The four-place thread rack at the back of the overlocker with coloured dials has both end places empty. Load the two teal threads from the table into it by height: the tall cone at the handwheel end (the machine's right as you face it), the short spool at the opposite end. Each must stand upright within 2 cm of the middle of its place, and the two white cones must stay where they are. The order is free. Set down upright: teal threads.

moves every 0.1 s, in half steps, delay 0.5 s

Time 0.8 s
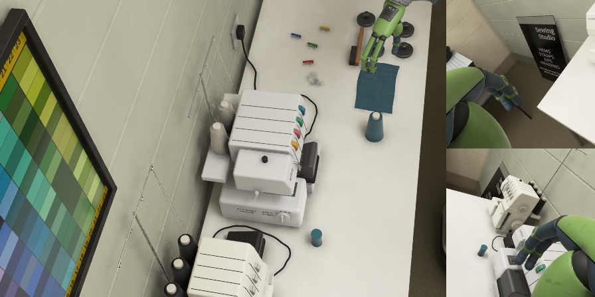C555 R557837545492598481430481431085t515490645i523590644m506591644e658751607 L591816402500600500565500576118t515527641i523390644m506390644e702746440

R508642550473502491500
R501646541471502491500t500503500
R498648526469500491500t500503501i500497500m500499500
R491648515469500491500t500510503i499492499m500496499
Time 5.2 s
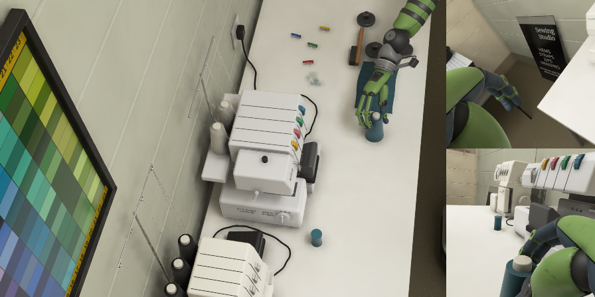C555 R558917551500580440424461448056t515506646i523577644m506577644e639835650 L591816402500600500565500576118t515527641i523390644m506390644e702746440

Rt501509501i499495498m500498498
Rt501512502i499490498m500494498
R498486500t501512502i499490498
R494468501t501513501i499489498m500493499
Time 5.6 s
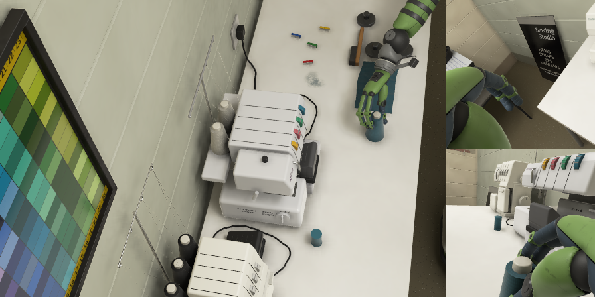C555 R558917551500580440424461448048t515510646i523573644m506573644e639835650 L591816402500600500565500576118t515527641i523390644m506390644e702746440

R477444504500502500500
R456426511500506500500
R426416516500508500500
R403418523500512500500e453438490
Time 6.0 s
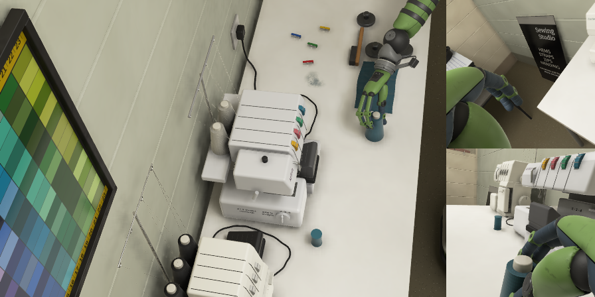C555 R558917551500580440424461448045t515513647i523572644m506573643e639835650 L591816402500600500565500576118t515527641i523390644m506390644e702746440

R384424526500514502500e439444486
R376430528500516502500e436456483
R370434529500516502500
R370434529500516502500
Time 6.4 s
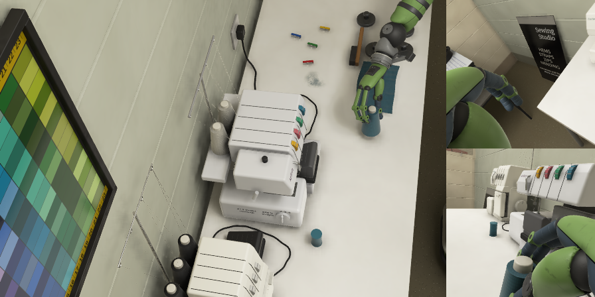C555 R552907552499580440423461450044t515513647i523572644m506572644e637827650 L591816402500600500565500576118t515527641i523390644m506390644e702746441

R371432529500518500500
R374428528500518500500
R376424528500520500500
R380420527500520502500
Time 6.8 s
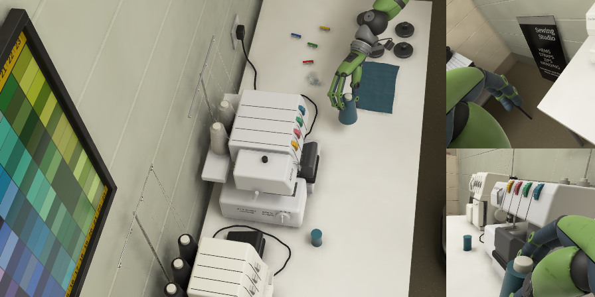C555 R533896557494580441419461456044t515513647i523572644m506573644e627819647 L591816402500600500565500576118t515527641i523390644m506390644e702746441

R380418527500522502500
R382416525500522502500
R379420523500524502500
R375426522502526502500
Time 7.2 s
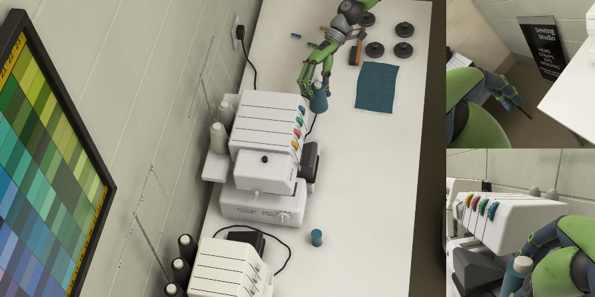C555 R511885561489580441415462464044t515513647i523572644m506573644e615812643 L591816402500600500565500576118t515527641i523390644m506390644e702746440

R373440520502528502500
R371454517502528502500
R379476506500526500500
R390492490500524500500
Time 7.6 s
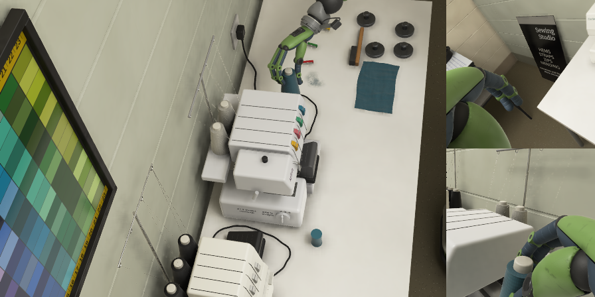C555 R491872565482580443412461474044t515513647i523572644m506573644e606804637 L591816402500600500565500576118t515527641i523390644m506390644e702746440

R413504474500518500500
R437510465502512502500
R461512465
R479510470
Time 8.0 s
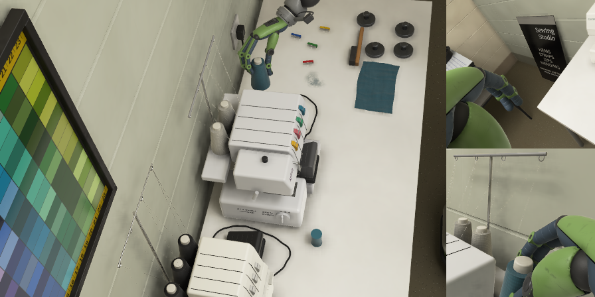C555 R470865569473580446409461487044t515513647i523572644m506573644e594799628 L591816402500600500565500576118t515527641i523390644m506390644e702746440

R489506480500502502500
hold
R501498494
hold
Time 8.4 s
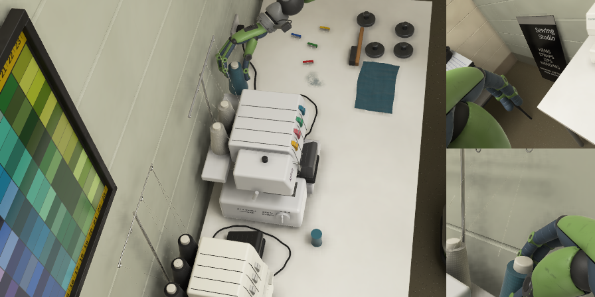C555 R457866564469580449408461494044t515513647i523572644m506573644e584801620 L591816402500600500565500576118t515527641i523390644m506390644e702746441

Rt502512501
hold
hold
hold
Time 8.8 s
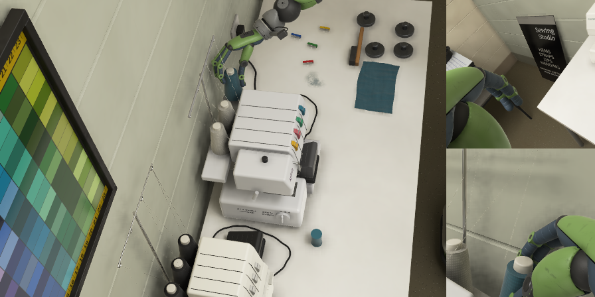C555 R455867562468580449408461495044t515513647i523572644m506573644e582802619 L591816402500600500565500576118t515527641i523390644m506390644e702746441

R504496501
R506496501
hold
hold
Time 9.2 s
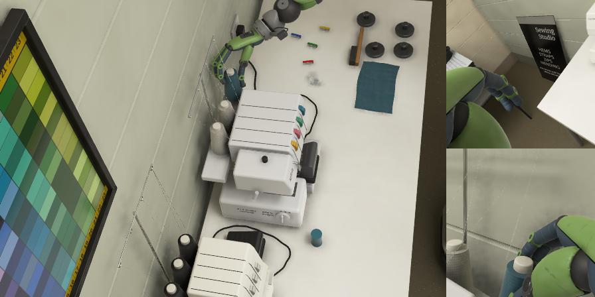C555 R455867561468580449408461495044t516513647i523572644m506572644e582802619 L591816402500600500565500576118t515527641i523390644m506390644e702746440

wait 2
R502498498
R503502496
R501506494
R501506494
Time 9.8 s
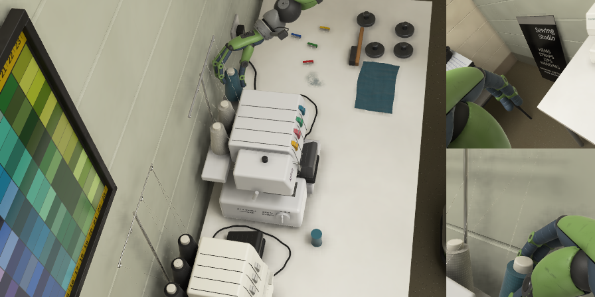C555 R456867561468580449408461495044t516513647i523572644m506572644e582802619 L591816402500600500565500576118t515527641i523390644m506390644e702746440

R501506492
R501506492t500512501
R503508492
R503508494
R503508496
R504496503
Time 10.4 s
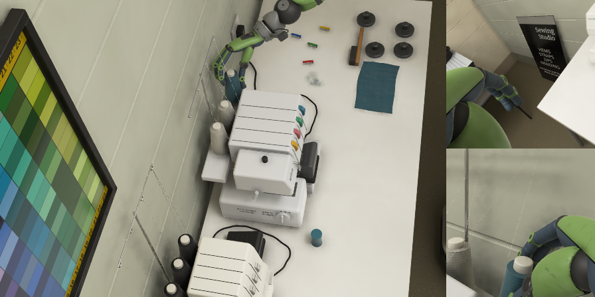C555 R455868561468580449408461495044t516513647i523572644m506572644e581803619 L591816402500600500565500576118t515527641i523390644m506390644e702746440

R504494503
hold
hold
hold
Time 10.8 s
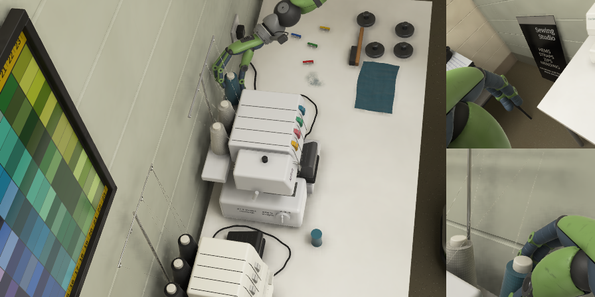C555 R455869559468580449408460495044t516514647i523572644m506573644e581804619 L591816402500600500565500576118t515527641i523390644m506390644e702746440

hold
Rt500505500i499495499m500497499
R502496500500502500500t501500500i500501500m500499500
R502494500t500499500m500501500
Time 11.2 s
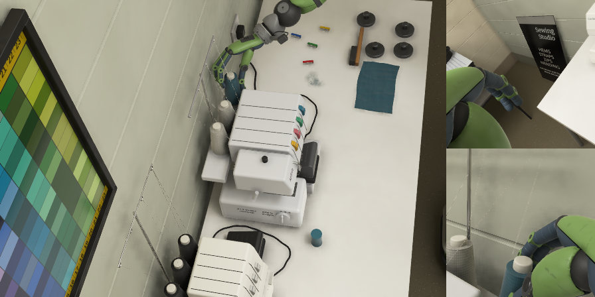C555 R455869559468580449408461495044t516513647i523572644m506572644e581804619 L591816402500600500565500576118t515527641i523390644m506390644e702746441

R502492500500502502500t500499500i500502500m500502500
R502490500502502502500t500499500i500502500m500503500
R502490500501504504500t500498500i500503500m500503500
R504484503501506504500t500490499i500508500m500507500
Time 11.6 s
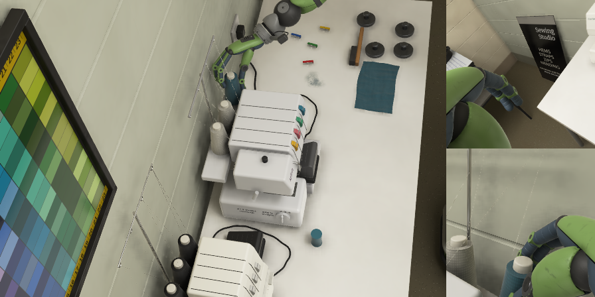C555 R455869560468580449408461495046t516512647i523573644m506573644e581804619 L591816402500600500565500576118t515527641i523390644m506390644e702746440

R503480505501508506500t499489498m500507499
R505474509501510508500
R506468513500512510500
R514464525500512510500
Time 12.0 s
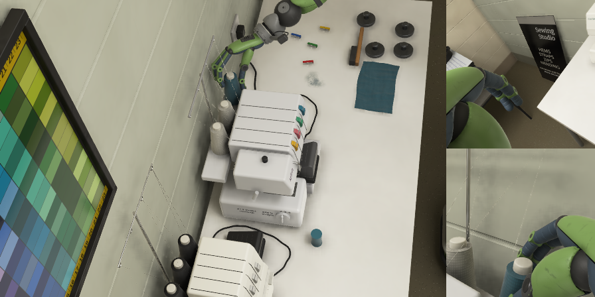C555 R455868560467580450408460496050t516510647i523576644m506576644e581803619 L591816402500600500565500576118t515527641i523390644m506390644e702746441

R523460532501510508500
R543456535502506502500
R564452531504500499500
R593446513507498493500
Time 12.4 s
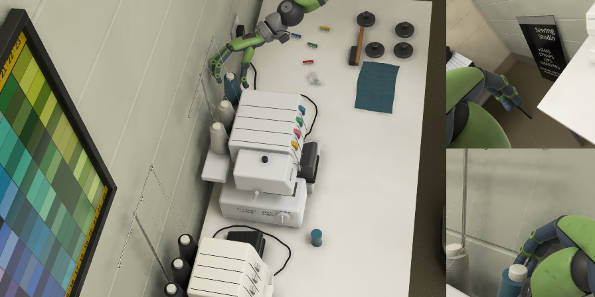C555 R455865561461579452410456501068t515500645i523582644m506583643e584803621 L591816402500600500565500576118t515527641i523390644m506390644e702746440

R614444495510498489500
R630444475514498486500
R635448457516498486500
R633456441519498485500
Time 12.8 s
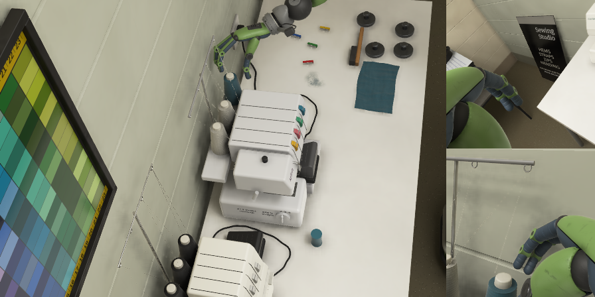C555 R460859566457578454411454504068t515500645i523582644m506583643e591798625 L591816402500600500565500576118t515527641i523390644m506390644e702746440

R628464424521500485500
R621474408523498485500
R611484393527498486500
R596498382528496488500e524394352
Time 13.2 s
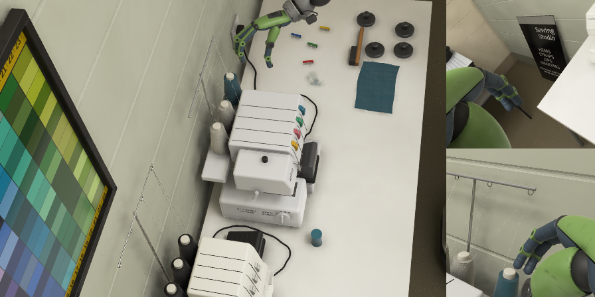C555 R479850564462583460409459500068t515500645i523582644m506583643e604778622 L591816402500600500565500576118t515527641i523390644m506390644e702746440

R584510372528494488500
R571524364528494488500
R560532360528494490500
R552544357530494493500
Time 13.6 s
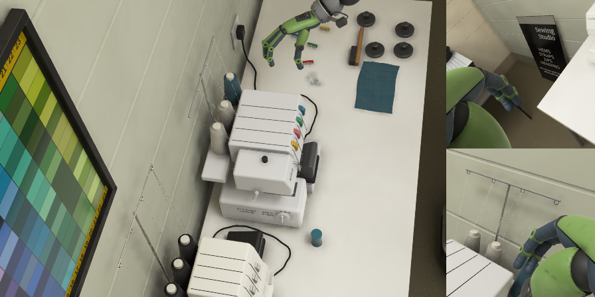C555 R498845552469590470406466496068t515500645i523582644m506583643e614757606 L591816402500600500565500576118t515527641i523390644m506390644e702746440

R544550357529496497500
R538558358529496499500
R531562361528498503500
R526568364528498505500
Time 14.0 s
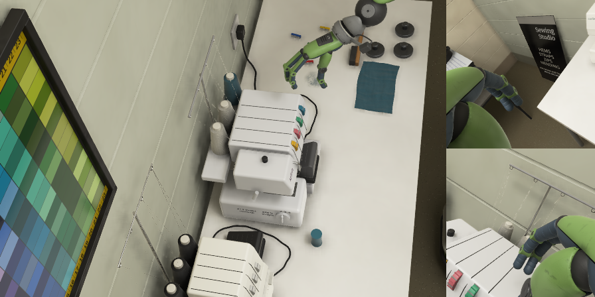C555 R511849531475595484404473488068t515500645i523582644m506583643e615743580 L591816402500600500565500576118t515527641i523390644m506390644e702746441

R524576366527500509500
R521584372525500510500
R517590375524500514500
R514596379524500516500
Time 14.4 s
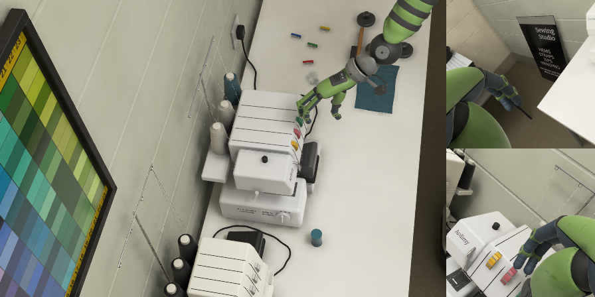C555 R517858509477597499404477482068t515500645i523582644m506583643e610741551 L591816402500600500565500576118t515527641i523390644m506390644e702746441

R511602384523500518500
R506608388523500520500
R503612395521500520500
R496618402521500520500
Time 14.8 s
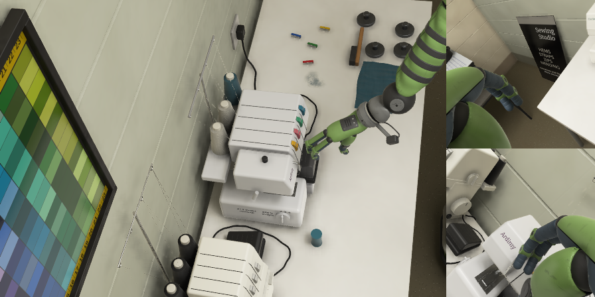C555 R519871489472595513406475479068t515500645i523582644m506583643e609748517 L591816402500600500565500576118t515527641i523390644m506390644e702746441

R492622412519500519500
R485618431517500519500
R480606450514500514500
R476582474508500511500
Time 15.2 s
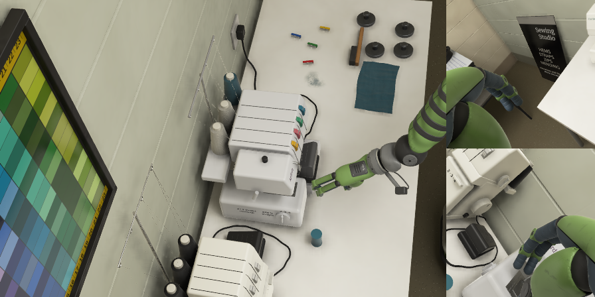C555 R520887471463589526408469475068t515500645i523582644m506583643e612766487 L591816402500600500565500576118t515527641i523390644m506390644e702746441

R475558490
R484532499
hold
hold
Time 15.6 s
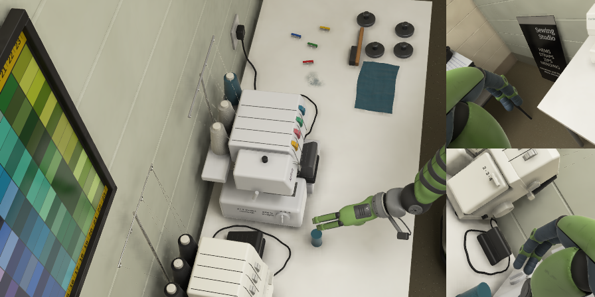C555 R517906459454582535412463472068t515500645i523582644m506583643e613789468 L591816402500600500565500576118t515527641i523390644m506390644e702746441

hold
hold
hold
R500498502
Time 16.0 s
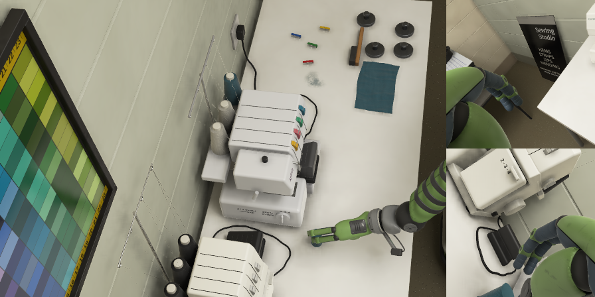C555 R514914458452580536413461471068t515500645i523582644m506583643e611798465 L591816402500600500565500576118t515527641i523390644m506390644e702745441

R498498502
hold
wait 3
R489510506
R476522512
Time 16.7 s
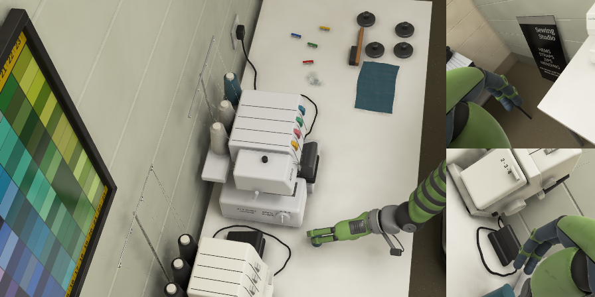C555 R513914458452580536413461471068t515500645i523582644m506583643e610798465 L591816402500600500565500576118t515527641i523390644m506390644e702746441

R468538521
R471546526
R482544523
R493536519
R498522512
hold
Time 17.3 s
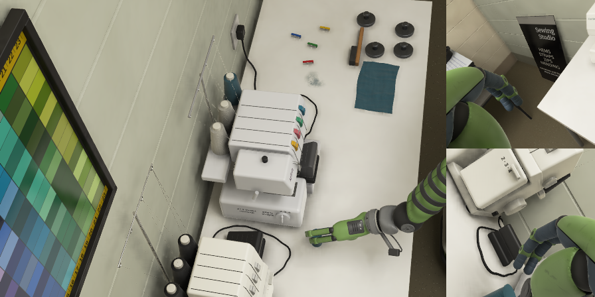C555 R511916459452580536413461471068t515500645i523582644m506583643e608801465 L591816402500600500565500576118t515527641i523390644m506390644e702746441

hold
hold
hold
Rt500505501i500495500m500495501
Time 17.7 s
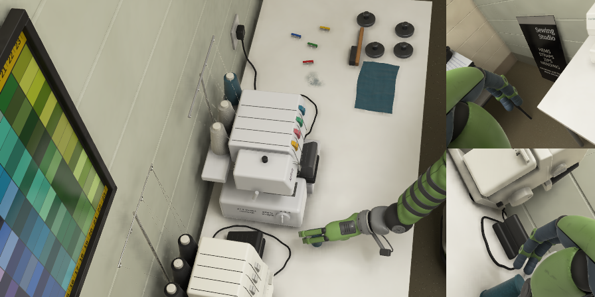C555 R508923462452580536413461471068t515500645i523582644m506583643e605807465 L591816402500600500565500576118t515527641i523390644m506390644e702746441

hold
Ri500495499m500495500
Rt500504500i500494499m500494499
Rt500504500i500495500m500494500
Rt500504500i500496500
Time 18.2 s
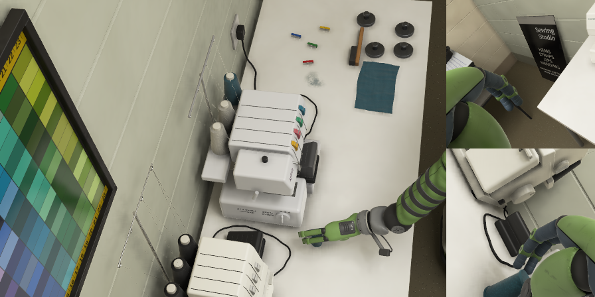C555 R508924463452580536413461471067t515500645i523582644m506582644e605807465 L591816402500600500565500576118t515527641i523390644m506390644e702746441

Rt500505500i500496500m500495500
Rt500505500i500495500m500495500
Rt500505500m500495499
Rt499505500i500496500m500495500
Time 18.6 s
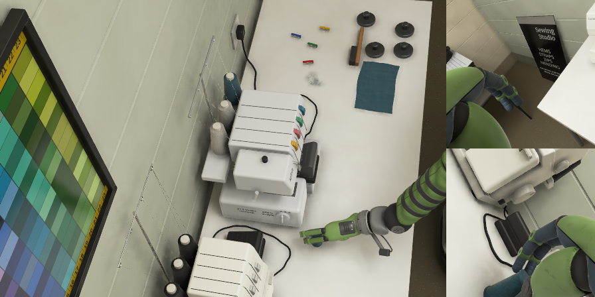C555 R508924463452580536413461471053t515506646i523574643m506574643e605807465 L591816402500600500565500576118t515527641i523390644m506390644e702746441

Rt499505500i500495500m500495500
Rt500505500i500495500m500496500
Rt500501500i500499500m501500500
Rt500505501i499498499m500499499
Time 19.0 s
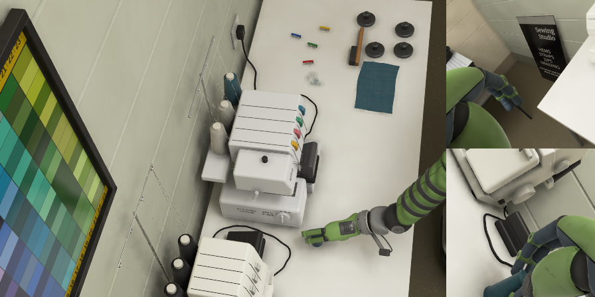C555 R508924463452580536413461471040t516514646i523569644m506568644e605807465 L591816402500600500565500576118t515527641i523390644m506390644e702746441

Rt500509501i499495498m500497499
Rt500512501i499492498m500496498
R500486502m500496498
R496468501i499492498m500495498e508482501
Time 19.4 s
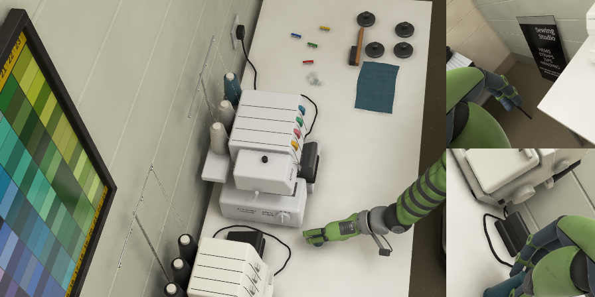C555 R508924463452580536413461471033t515518647i524566644m506565644e605807465 L591816402500600500565500576118t515527641i523390644m506390644e702746441

R480444499
R456426495500502500500t501510500
R426416494500504500500
R400418494500508500500
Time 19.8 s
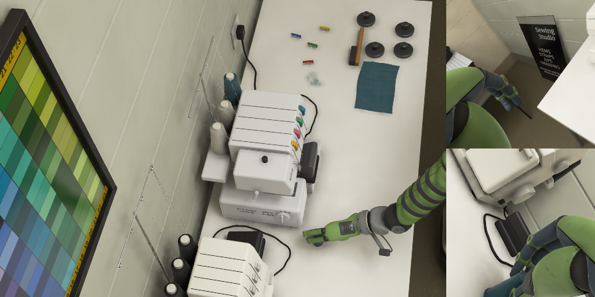C555 R508924463452580536413461471030t515520647i523566644m506565644e605807465 L591816402500600500565500576118t515527641i523390644m506390644e702746441

R381424497500508500500
R372430499500508500500
R371432507500506500500
R374428516
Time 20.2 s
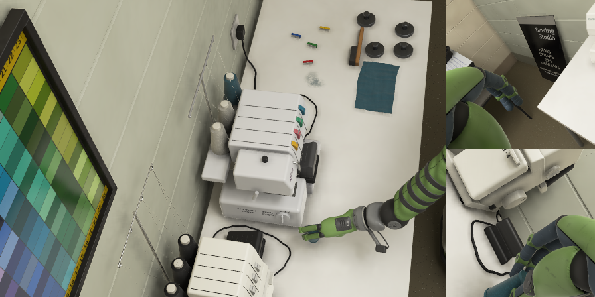C555 R502914462452580536412461472030t515521647i523566644m506565644e604801467 L591816402500600500565500576118t515527641i523390644m506390644e702745441

R376426524
R378424528
R377424532500498502500
R377426532500496502500
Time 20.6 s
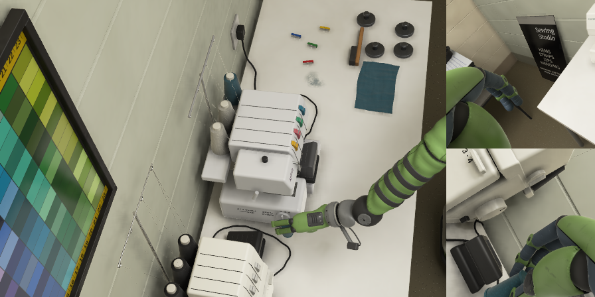C555 R482903462455580539411461476030t515521647i523566644m506565644e594800474 L591816402500600500565500576118t515527641i523390644m506390644e702745441

R382424537500498502500
R389416545500504502500
R409410558500516502500
R433406572500530502500
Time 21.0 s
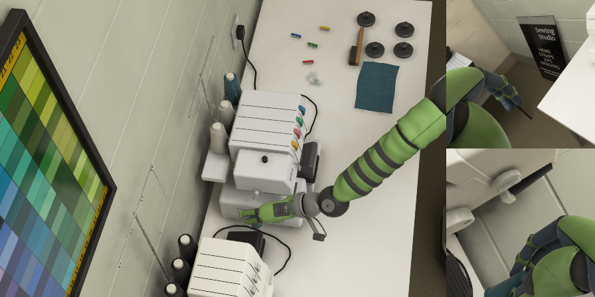C555 R462891466455580539411461477030t515521647i523566644m506565644e582800484 L591816402500600500565500576118t515527641i523390644m506390644e702745441

R460414583500540500500
R483432590500546500500
R496464588500546500500
R503498582500540500500
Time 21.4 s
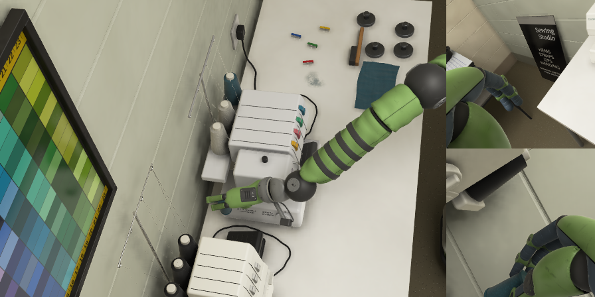C555 R444879472455580540411461478030t515521647i523566644m506565644e570803495 L591816402500600500565500576118t515527641i523390644m506390644e702745441

R505522568500530500500
R506532552500518500500
R505528533500510502500e494522497
hold
